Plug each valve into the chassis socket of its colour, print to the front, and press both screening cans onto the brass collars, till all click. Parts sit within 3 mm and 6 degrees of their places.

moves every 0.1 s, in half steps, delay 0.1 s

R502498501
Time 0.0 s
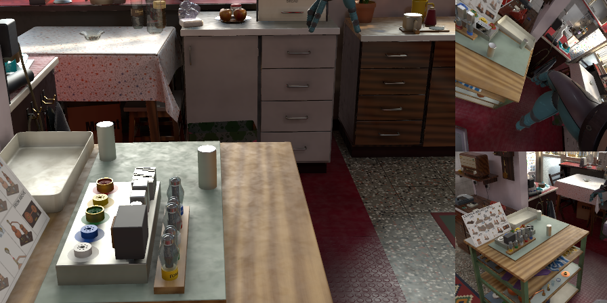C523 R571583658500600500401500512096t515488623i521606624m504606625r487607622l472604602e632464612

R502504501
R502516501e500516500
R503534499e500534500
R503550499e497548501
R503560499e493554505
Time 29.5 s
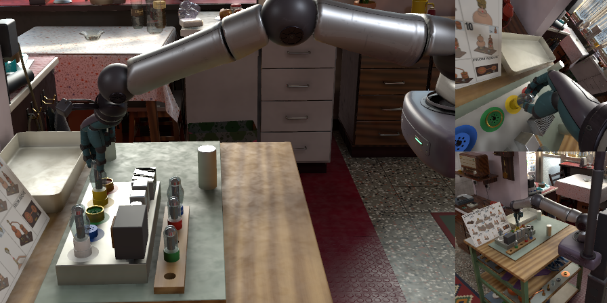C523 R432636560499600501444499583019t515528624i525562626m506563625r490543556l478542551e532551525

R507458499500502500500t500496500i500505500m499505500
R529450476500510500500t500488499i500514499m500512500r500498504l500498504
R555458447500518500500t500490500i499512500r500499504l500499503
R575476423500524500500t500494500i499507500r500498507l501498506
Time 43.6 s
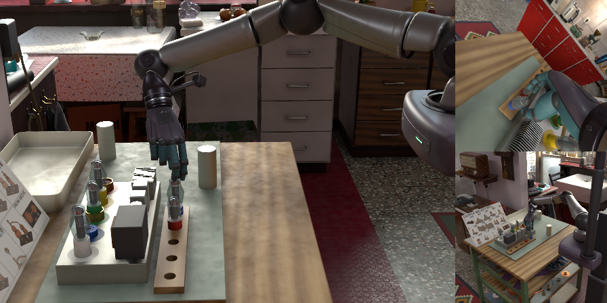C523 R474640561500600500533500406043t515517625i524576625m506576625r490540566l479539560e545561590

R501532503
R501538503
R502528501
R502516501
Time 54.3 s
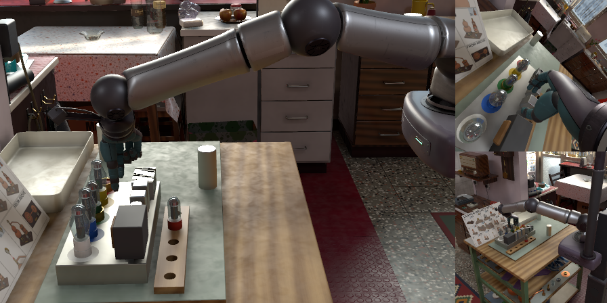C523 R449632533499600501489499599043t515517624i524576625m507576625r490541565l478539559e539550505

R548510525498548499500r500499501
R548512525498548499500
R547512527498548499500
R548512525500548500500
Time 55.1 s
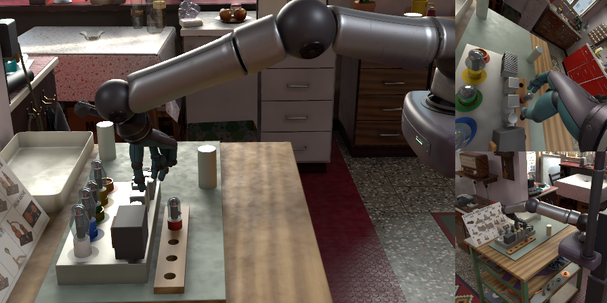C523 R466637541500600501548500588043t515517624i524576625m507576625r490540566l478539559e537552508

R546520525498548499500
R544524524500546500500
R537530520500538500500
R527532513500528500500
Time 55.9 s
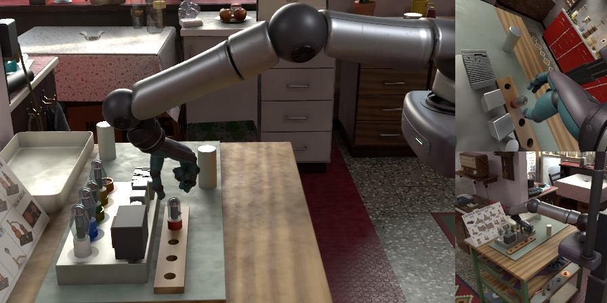C523 R475645546500600500575500566043t515517624i524576625m507576625r490540566l478539559e535555513

hold
R503518504
R504536502
R504542502
R502532501
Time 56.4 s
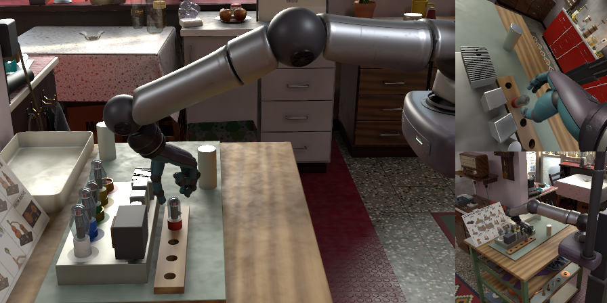C523 R475650546500600500575500566043t515517624i524576625m507576625r490540566l478539559e534558513

R501520503
R501508503
hold
hold
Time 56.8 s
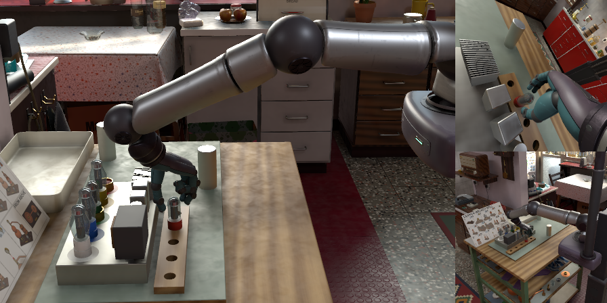C523 R475652546500600500575500566043t515517624i524576625m507576625r490540566l478539559e534560513

R504500502t500506500i500495500m500494500
Rt500512500i500489500m500488500
Ri500489500m500488500
Rt500511500i500490500m500495500
Rt499500500i500495500m500495500
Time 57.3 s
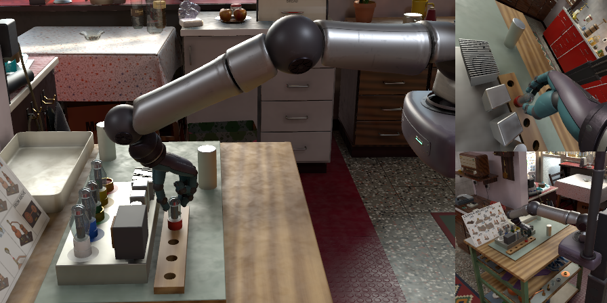C523 R475652546500600500575500566023t515527624i524566625m507565625r490540566l478539559e534560513

Rt500505498i499498499m499496498
Rt502518494i498492497m499490496r500500498l501501498
R501496503t504531488i498487495m499487494r500500497
R501480503t504532487i498485495m500486494l501500497
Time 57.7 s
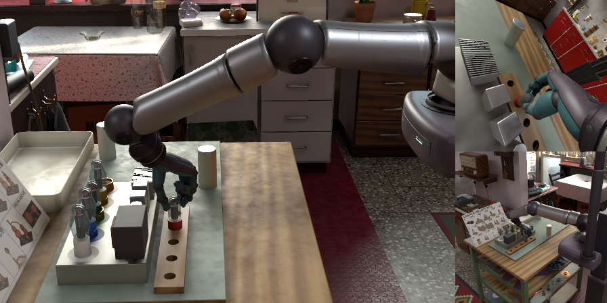C523 R475652546500600500575500566020t515528624i523564625m506563625r490540565l479539558e534560513

R501458503t504532487i498484494m499485493r500500497l500500498
R498424504500494500500r500500497l500500498
R495398506500488500500l500500498
R490390511500476500500i497483494m500485493r500500497l501501498
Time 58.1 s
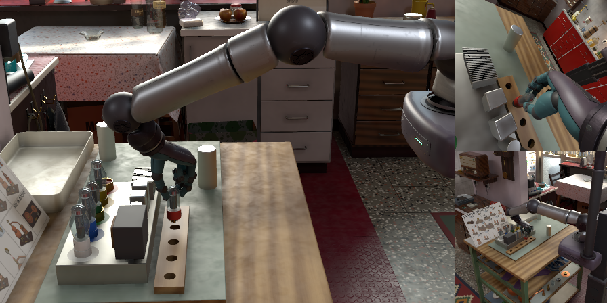C523 R474644546500600500574500567019t515529624i524564625m505562625r490540561l479540556e534556513

R483398516500466500500
R477418520500458500500r500501497l500501498
R476436522500454500500
R474454521500454500500
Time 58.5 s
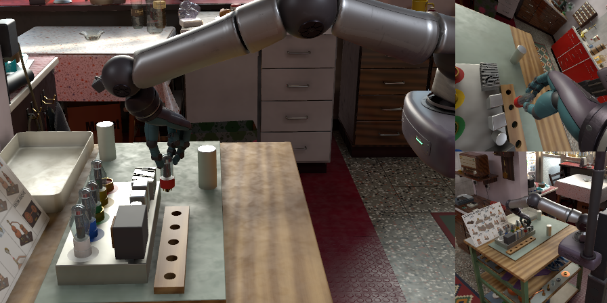C523 R471628548500600500559500581019t515529624i524564625m505562625r491541558l479541553e538545511

R474466521502454501500r499501498l500501498
R476476522502454501500
R476482522500454500500
R476486522500454500500
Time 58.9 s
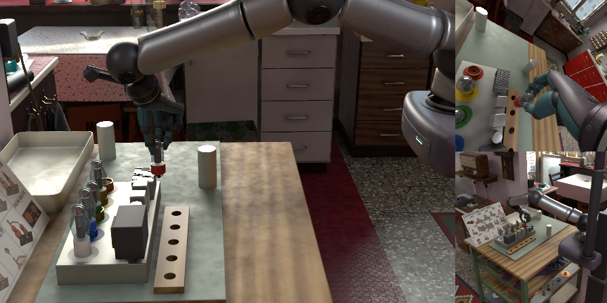C523 R466622552500600500534500594019t515529624i524564625m505562625r490542556l478542551e541539510

R474490521500454500500
R475494519500454500500
R475494519500452500500
R476496522499454502500
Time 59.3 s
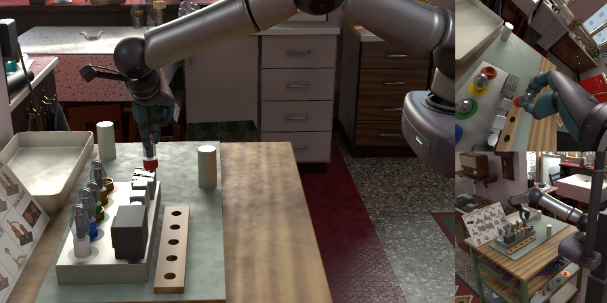C523 R461620555501600500503500600019t515529624i524564625m505562625r490542556l478542551e543534510

R476500522499454502500
R476502522499454502500
R476504522502454501500
R476504522502454501500
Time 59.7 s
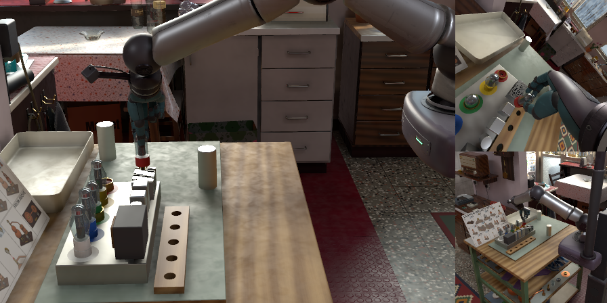C523 R457621559501600500478500598019t515529624i524564625m505562625r490542556l478542551e543531512

R474506521499454502500
R474506521499454502500t503531488r500501500
R476508522499454502500
R476506522500454500500
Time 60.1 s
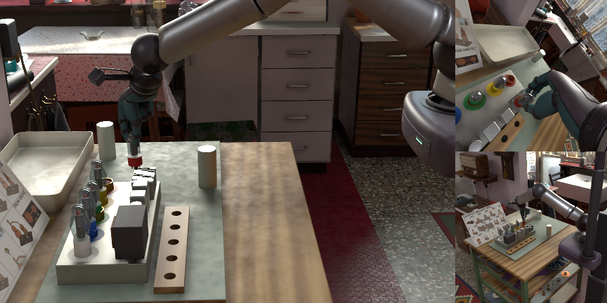C523 R452622562501600500449500586019t515529624i524564625m505562625r490542556l478542551e543528519

R474506521500454500500
R476508522500454500500
R476508522499454502500
R476508522499454502500
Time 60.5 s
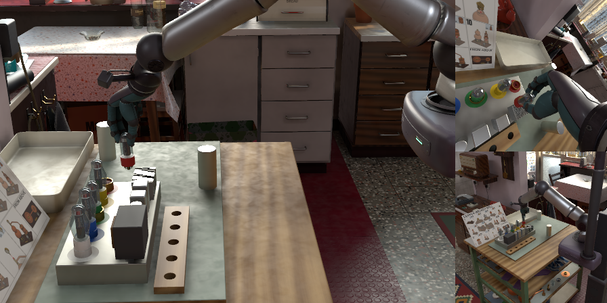C523 R447624566501600500427500569019t515529624i524564625m505562625r490543556l478542551e542526528

R476508522499454502500
R475508519499454502500
R475508519499454502500
R475508519499454502500
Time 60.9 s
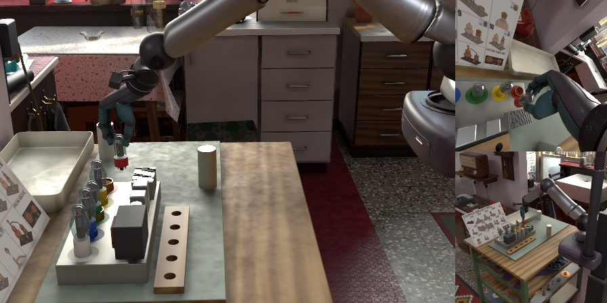C523 R442626569501600500411500546019t515529624i524564625m505562625r490543556l478542551e541526543

R476510522500454500500
R476510522500454500500
R476510522498454499500
R475510519497454501500
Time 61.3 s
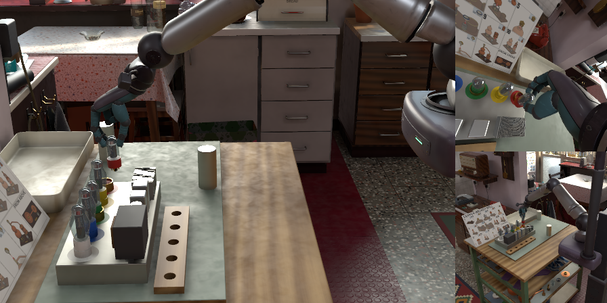C523 R438628572501600501402501520019t515529624i524564625m505562625r490543556l478542551e541531561

R475510519499454502500
R475514519499454502500
R477516520499454502500
R482524518499462502500
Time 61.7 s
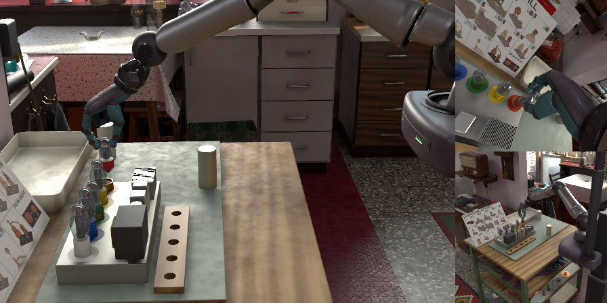C523 R433630575501600500400501495019t515529624i524564625m505562625r490543556l478542551e541539572

R489528513499470502500i497482493m500486494
R496522507
hold
hold
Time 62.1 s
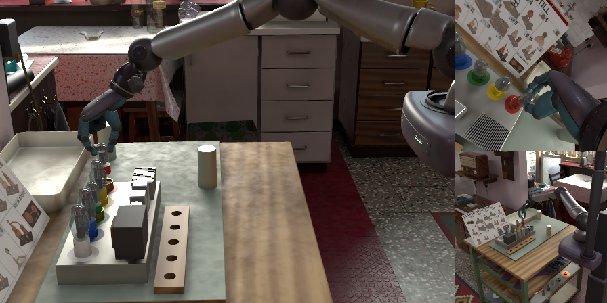C523 R431635578500600500402500479019t515529624i524564625m505562625r490543556l478542551e540551579

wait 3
R502498496500498500500
R503498495
R503498495
hold
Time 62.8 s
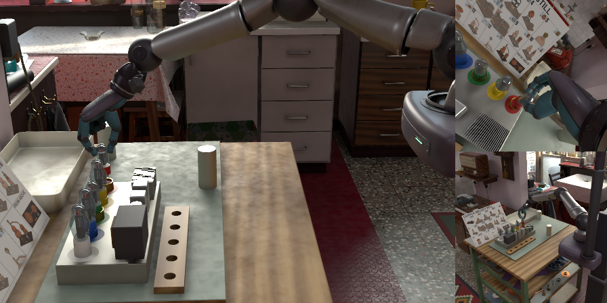C523 R431635577500600500402500478019t515529624i524564625m505562625r490543556l478542551e540551579

hold
hold
R501502503498504499500
R500508504497508501500
R502514505
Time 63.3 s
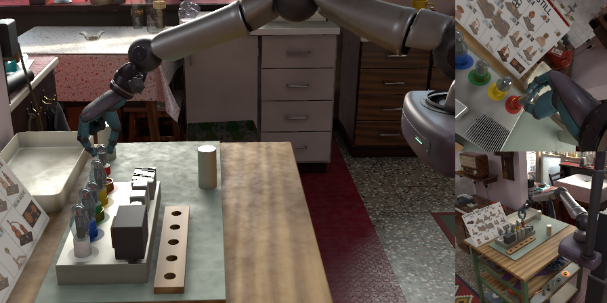C523 R431635577500600500402500479019t515529624i524564625m505562625r490543556l478542551e540551579

R502518501
R504522500500502500500
R503524499
R503526499
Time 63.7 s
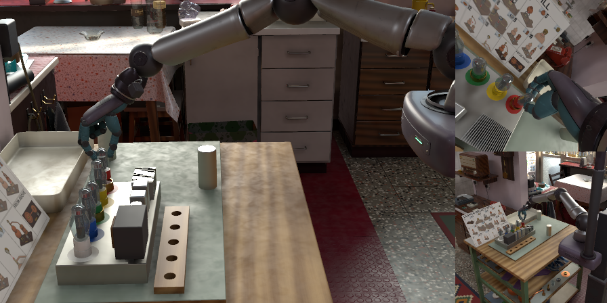C523 R431639578500600499402500482019t515529624i524564625m505562625r490543556l478542551e539554579

R503524499
R504524500
R505524498
R505528498
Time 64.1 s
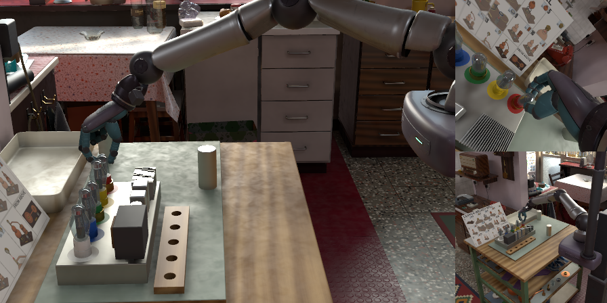C523 R431641578500600499402499482019t515529624i524564625m505562625r490543556l478542551e539555579

R506532496
R508532497t504531487i498484495m500485493
R506528496
R505520498
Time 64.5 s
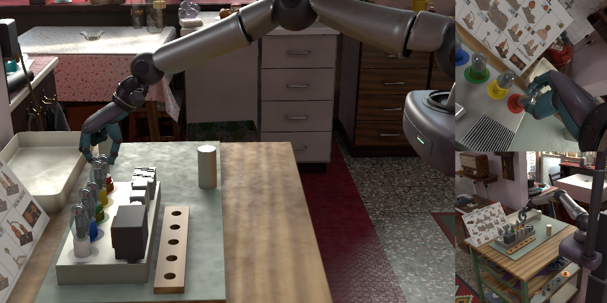C523 R431642578499600499402499482018t515529624i524563625m505562624r490543556l478542551e539556579

R504508497
R504498497
R504490497
R504490497
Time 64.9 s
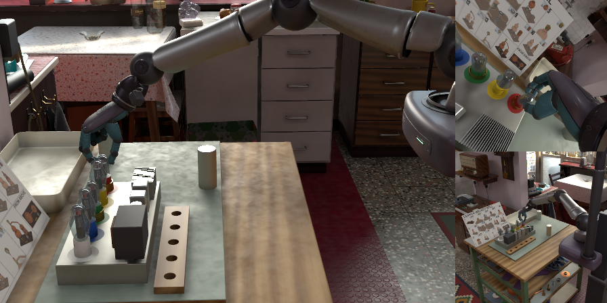C523 R431642578500600499402499482018t515529624i525563625m506562624r490543556l478542551e539556579

R503490499
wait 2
R503492499t502524491i497488496m500489495
Rt501509498i499496499m500496499
R503474499t500499500i500501500m500501500
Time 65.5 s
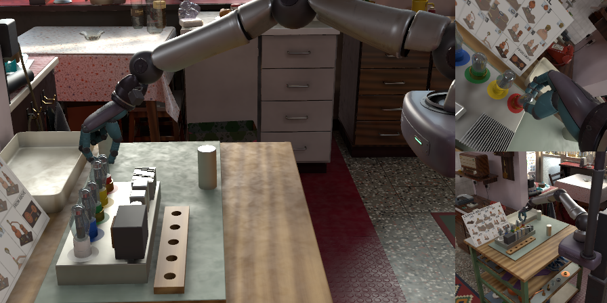C523 R431641578500600499402500482019t515528624i524564625m506562625r490543556l478542551e539555579

R506454501t500497500i501503500m500503500
R531434510500502500500t500496500i500505500m500505500e525442521
R561438525500506500500t500485500i500516500m500517500r500500503l500498504
R589454541500510500500t500482500i499518500m500520500r500499504l500499503
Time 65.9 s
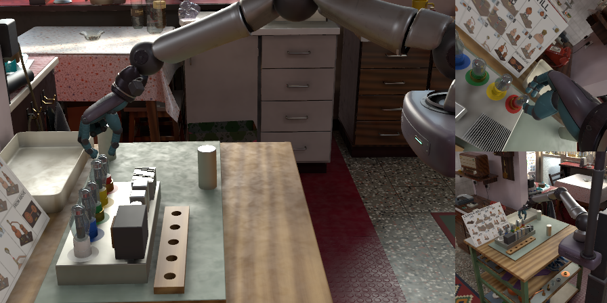C523 R432635578500600499402500482025t515526624i525567625m506565625r490543556l478542551e541549580

R607476550500512500500t500486500r500498507l501498506
R619496553501512498500r500499504l501499504
R620508554501512498500r500500504l500500503
R620514554501512498500r500500502l500500502
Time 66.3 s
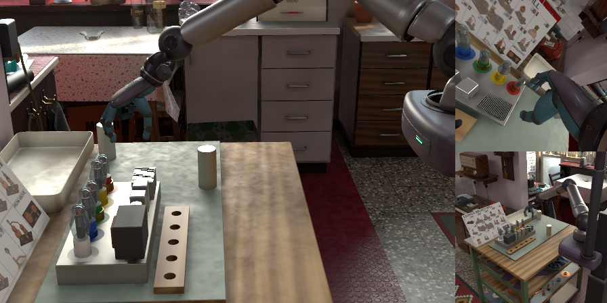C523 R449629586499600499401499489060t515509624i524584625m506584625r490541562l479539557e553533588

R619518553501512498500r500500502l500500502
R617522552500512500500r500500502
R616524550500512500500
R612528548501512498500r500499501
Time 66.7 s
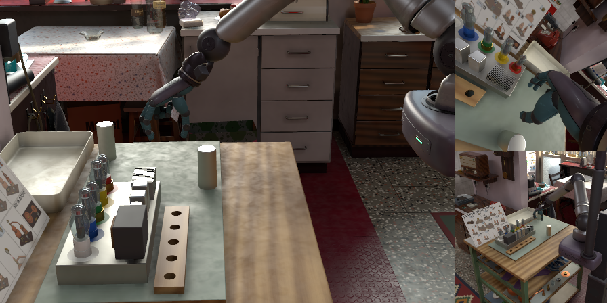C523 R469632596500600500400500496061t515508624i524584625m506585625r490541565l478539559e565524595

R601530545501512498500
R577536533501510498500
R549536522
R524526510
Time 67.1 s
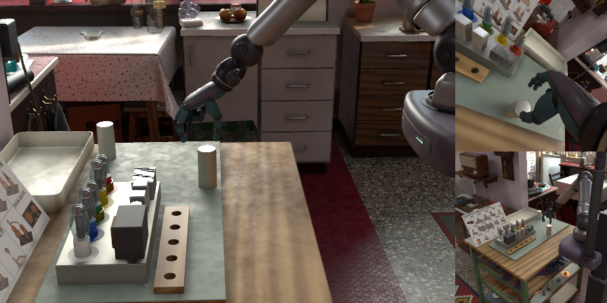C523 R487638603500600500400500503061t515508624i524584625m506585625r490540566l478539559e574521600

hold
hold
hold
R503518499
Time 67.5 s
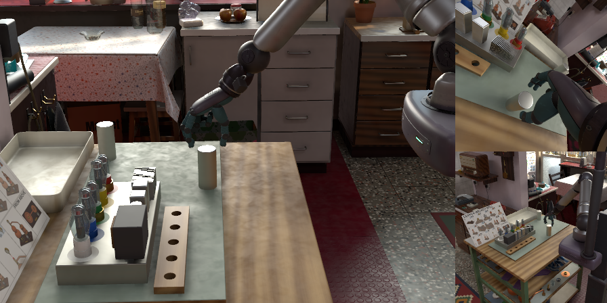C523 R490641605500600500400500504061t515508624i524584625m506585625r490540566l478539559e575523602

R502536501
R502542501
R502534501
R502518501
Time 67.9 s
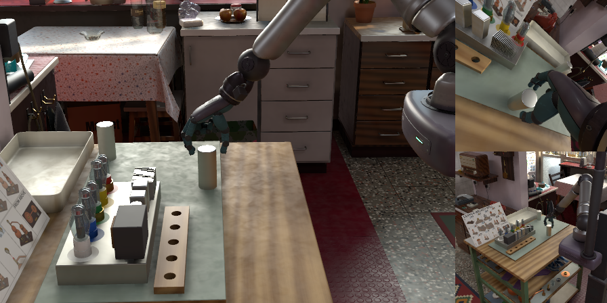C523 R490648605501600500400500504061t515508624i524584625m506585625r490540566l478539559e573527603

R503508499
hold
hold
R501500498t500507500i500494500m501494500
Rt500513500i500488500m501488500
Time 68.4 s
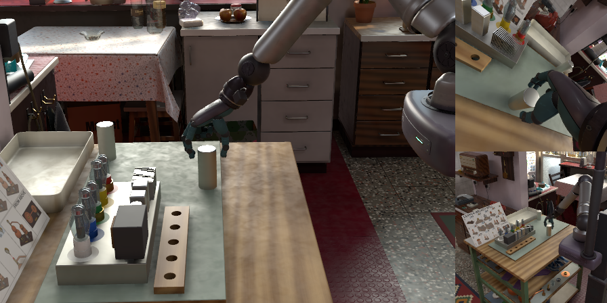C523 R490649605500600500400500504059t515509624i524583625m506584625r490540566l478539559e572528604

R503500499t500513500i500488500m500488500
R503500499t500511500i500489500m500489500
Rt500498500i500499500m499500500
Rt501513498i499493499m500495498r500500499l501500499
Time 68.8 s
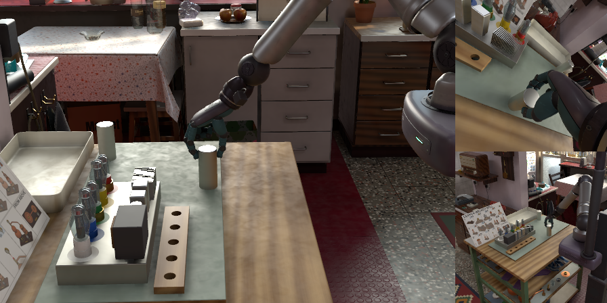C523 R490649605500600500400500504040t515518625i524573626m506573626r490540566l478539559e572528604

Rt503529492i498487496m499488495r500500497l501500497
R501496498t504539486i497481494m500482493
R499480497t504537487r500500497
R497458492t504538486i497478494m500481493r500500497l500500498
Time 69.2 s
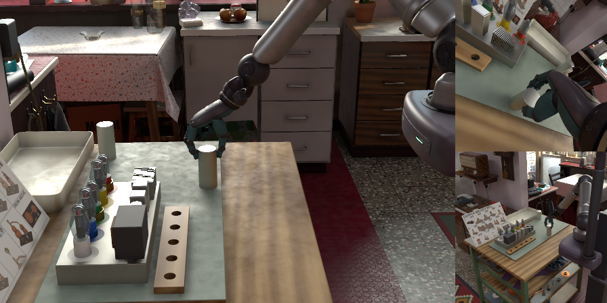C523 R489648605500600500400500504038t515520624i524573625m506573625r490540563l479539557e572528604

R483430476l500500498
R467412457500498500500r500500497l501501498
R446408438500496500500t503538486r500500497l501501498
R435416424500496500500
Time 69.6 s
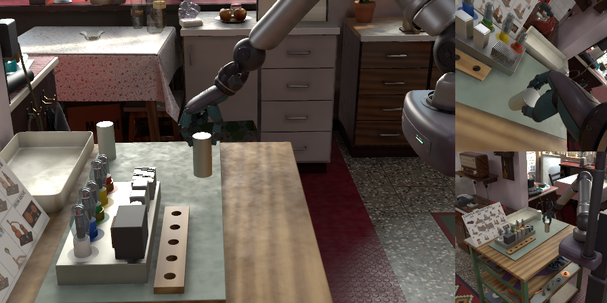C523 R486637601500600500400500504037t515520624i524573625m506573625r490540560l479540554e573521599

R426426415500496500500r500501498l500500498
R422434409500494500500
R419442405500494500500
R419446405499494502500r499501499l500501499
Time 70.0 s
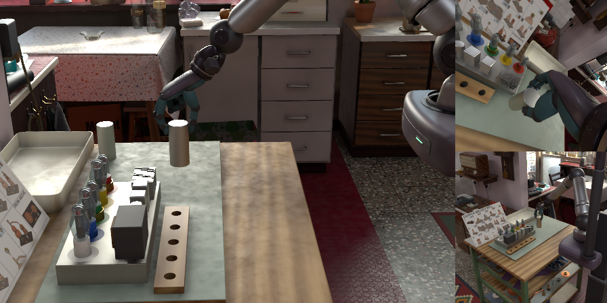C523 R471624584501600500400501500037t515520624i524573625m506573625r490541558l479540552e564513582

R418450402499494502500
R418452402499494502500
R417456402500494500500r500501499l500501499
R418460404502494501500
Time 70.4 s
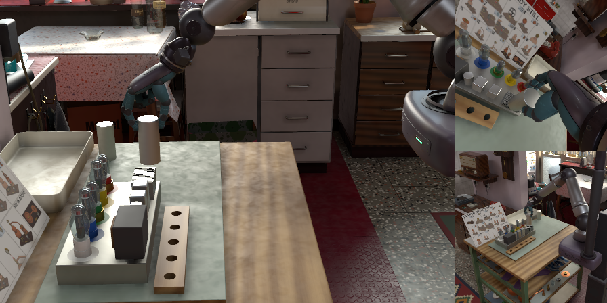C523 R458616570500600500400500497037t515520624i524573625m506573625r490541557l478541551e558513573

R418462404502494501500
R419466405502494501500
R420474408500494500500
R426486415499494502500
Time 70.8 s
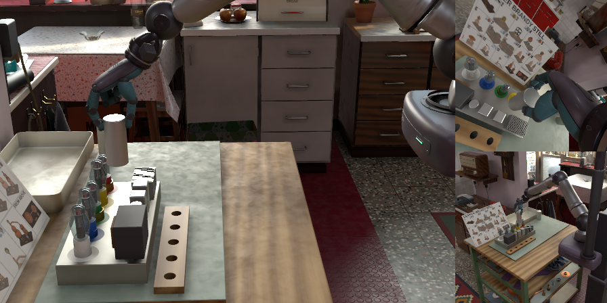C523 R441610551501600500400501493037t515520624i524573625m506573625r490542556l478542551e548519558

R445506435
R466522459
R485522480
R496512494
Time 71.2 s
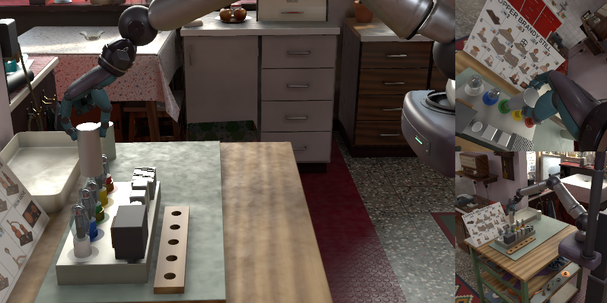C523 R433612542500600500400500491037t515520624i524573625m506573625r490542556l478542551e543525554

hold
hold
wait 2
R503498504
R502498505
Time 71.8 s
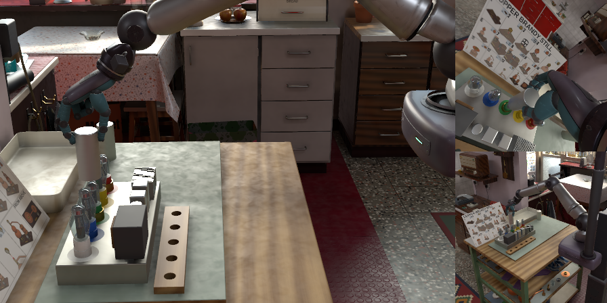C523 R433613542500600500400500491037t515520624i524573625m506573625r490542556l478542551e542526553

hold
hold
hold
R502506501499498497500
R502516501
